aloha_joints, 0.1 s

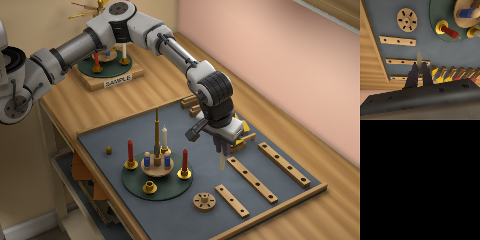R joints -14 106 93 102 -91 -88 72, 695 -290 137, 25 8 -97, -34 94 -1, 12. Torso joints 661. Base. Camera 69 -1061 973, 43 67 -60, 85 -52 2
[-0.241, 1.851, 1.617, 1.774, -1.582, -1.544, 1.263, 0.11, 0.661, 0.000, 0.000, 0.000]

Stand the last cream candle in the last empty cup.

[-0.257, 1.864, 1.583, 1.924, -1.597, -1.562, 1.145, 0.00, 0.661, 0.000, 0.000, 0.000]
